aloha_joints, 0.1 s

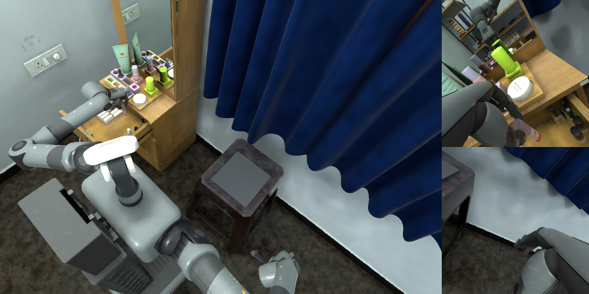R joints 38 127 -84 125 -139 13 -106, 338 -469 132, 0 0 -100, 97 -25 0, 96, tips 17 -13 122, 29 106 123, 6 107 125, -18 107 121. L joints -48 55 36 125 59 -52 12, 358 554 187, 4 1 -100, -98 -19 -4, 4, tips 16 -31 123, 25 -59 125, 6 -44 66, -13 -41 58. Torso joints 413. Base. Camera -47 -330 1365, 43 28 -86, 68 -72 11
[-0.846, 0.953, 0.622, 2.183, 1.037, -0.902, 0.213, 0.04, 0.016, -0.031, 0.123, 0.025, -0.059, 0.125, 0.006, -0.044, 0.066, -0.013, -0.041, 0.058, 0.667, 2.210, -1.462, 2.178, -2.425, 0.220, -1.845, 1.00, 0.017, -0.013, 0.122, 0.029, 0.106, 0.123, 0.006, 0.107, 0.125, -0.018, 0.107, 0.121, 0.413, 0.000, 0.000, 0.000]

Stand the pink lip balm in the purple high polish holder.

[-0.794, 1.033, 0.697, 2.182, 1.073, -1.007, 0.310, 0.00, 0.019, -0.039, 0.122, 0.024, -0.052, 0.122, 0.006, -0.044, 0.064, -0.013, -0.042, 0.057, 0.666, 2.209, -1.461, 2.177, -2.423, 0.220, -1.846, 1.00, 0.017, -0.013, 0.122, 0.029, 0.106, 0.124, 0.006, 0.107, 0.125, -0.018, 0.107, 0.121, 0.413, 0.000, 0.000, 0.000]
